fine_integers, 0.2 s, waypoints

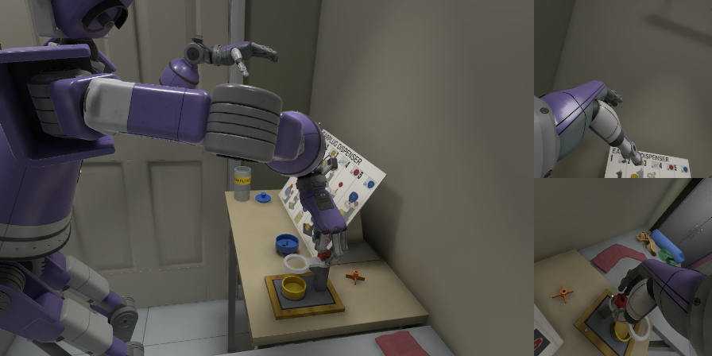R 495 -368 114, 0 0 -100, -3 -100 0, 36, tips 15 21 124, 24 72 125, 6 72 125, -10 40 66. L 563 139 452, 37 -83 -41, -85 -11 -52, 96, tips 15 12 123, 21 -106 124, 4 -106 125, -13 -107 122. Base. Camera 102 -815 532, 43 81 -40, 89 -45 6
49466,-36836,11372,-31402,506,-40,3628,1506,2091,12424,2354,7233,12502,639,7205,12487,-994,4021,6564,56300,13949,45185,15376,-18700,15003,9600,1504,1196,12309,2111,-10565,12424,396,-10619,12530,-1255,-10690,12154,0,0,0

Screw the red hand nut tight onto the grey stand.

49464,-36835,11372,-30554,-7237,-35,3636,1434,2055,12425,2354,7215,12499,570,7128,12486,-996,4020,6574,56296,13939,45181,15373,-18717,15028,9600,1502,1195,12310,2112,-10563,12425,396,-10616,12531,-1257,-10692,12153,-2,-5,0
